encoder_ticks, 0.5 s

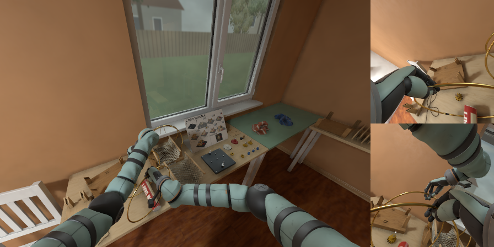R joints 57 11 -82 77 -19 -40 125, 475 186 1032, 33 59 -74, 72 35 60, 0, tips 11 50 99, 17 35 102, 4 33 102. L joints 49 5 -3 58 15 -127 135, 587 267 1041, 10 4 -99, -11 -99 -5, 0, tips 10 -43 102, 18 -40 104, 3 -44 106. Torso joints 426. Base. Head 0 32. Camera 86 1 1580, 84 0 -54, 0 -100 0
2700,2172,1112,2920,1834,1593,3472,0,11,50,99,17,35,102,4,33,102,2604,2108,2012,2709,2222,606,3586,0,10,-43,102,18,-40,104,3,-44,106,426,0,0,2048,2048,2413

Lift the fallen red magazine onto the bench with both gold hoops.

2700,2172,1112,2921,1835,1593,3471,0,16,60,92,16,25,97,4,31,100,2624,2131,1975,2652,2197,670,3589,0,9,-53,97,17,-35,102,4,-37,103,426,0,0,2048,2049,2414
